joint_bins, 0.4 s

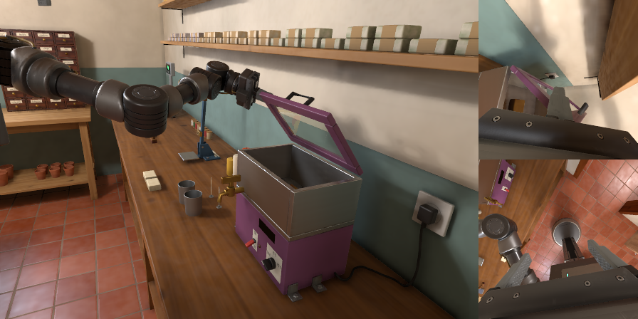R joints 168 -12 -133 82 -6 80 -138, 381 70 650, 0 0 -100, 0 -100 0, 110. L joints 74 2 77 88 1 -94 -16, 680 597 429, 96 -5 -29, 23 -46 86, 0. Torso joints 882. Camera 890 -293 592, -32 88 -36, 94 35 3

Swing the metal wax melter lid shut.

128 128 128 128 128 128 128 255 77 110 82 180 109 116 160 0 128
